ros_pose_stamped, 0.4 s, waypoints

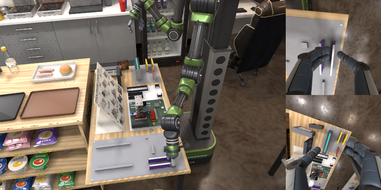R 392 -315 345, 0 0 -100, -91 -41 0, 65, tips 0 -42 145, 12 40 146, -12 40 146. L 318 675 67, 0 -7 -100, 0 100 -7, 18, tips 0 18 145, 12 -17 146, -12 -17 146. Base. Camera 493 1291 1068, -6 -75 -65, -99 11 -4
right_pose: {position: {x: 0.3916, y: -0.3152, z: 0.3450}, orientation: {x: 0.839, y: -0.544, z: 0.000, w: 0.000}}
right_gripper: {position: 0.0652}
right_thumb: {thumb_x: 0.0000, thumb_y: -0.0419, thumb_z: 0.1454}
right_index: {index_x: 0.0115, index_y: 0.0404, index_z: 0.1465}
right_middle: {middle_x: -0.0115, middle_y: 0.0404, middle_z: 0.1465}
left_pose: {position: {x: 0.3177, y: 0.6748, z: 0.0674}, orientation: {x: -0.002, y: 0.999, z: -0.033, w: 0.000}}
left_gripper: {position: 0.0176}
left_thumb: {thumb_x: 0.0000, thumb_y: 0.0182, thumb_z: 0.1452}
left_index: {index_x: 0.0115, index_y: -0.0165, index_z: 0.1461}
left_middle: {middle_x: -0.0115, middle_y: -0.0165, middle_z: 0.1461}
base: {forward: 0.0000, left: 0.0000, turn_left: 0.000}

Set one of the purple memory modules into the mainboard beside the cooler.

right_pose: {position: {x: 0.3915, y: -0.3153, z: 0.3450}, orientation: {x: 0.839, y: -0.544, z: 0.000, w: 0.001}}
right_gripper: {position: 0.0654}
right_thumb: {thumb_x: 0.0000, thumb_y: -0.0424, thumb_z: 0.1451}
right_index: {index_x: 0.0115, index_y: 0.0407, index_z: 0.1465}
right_middle: {middle_x: -0.0115, middle_y: 0.0407, middle_z: 0.1465}
left_pose: {position: {x: 0.3172, y: 0.6728, z: 0.0430}, orientation: {x: -0.003, y: 1.000, z: -0.029, w: 0.002}}
left_gripper: {position: 0.0182}
left_thumb: {thumb_x: 0.0000, thumb_y: 0.0186, thumb_z: 0.1452}
left_index: {index_x: 0.0115, index_y: -0.0169, index_z: 0.1463}
left_middle: {middle_x: -0.0115, middle_y: -0.0169, middle_z: 0.1462}
base: {forward: 0.0002, left: -0.0002, turn_left: -0.001}
